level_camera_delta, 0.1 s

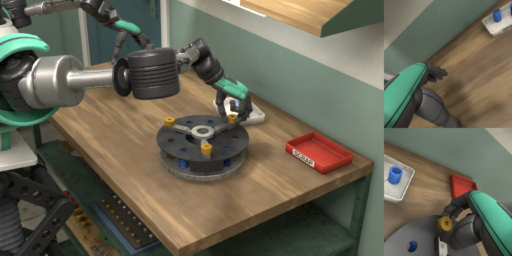R 109 704 1325, -1 100 -2, 99 1 10, 18, tips 15 29 124, 24 63 125, 6 60 124, -10 40 61, -21 39 55. L -190 647 1624, 1 100 0, -84 0 -55, 96, tips 15 12 123, 21 -106 124, 4 -106 125, -13 -107 122, -28 -104 102. Base. Camera 796, 0 48 87, 100 0 0

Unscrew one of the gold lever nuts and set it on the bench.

R498501501501442502485t502518494i498487496m500492496r500500498l500500499 L500500500 B500500500
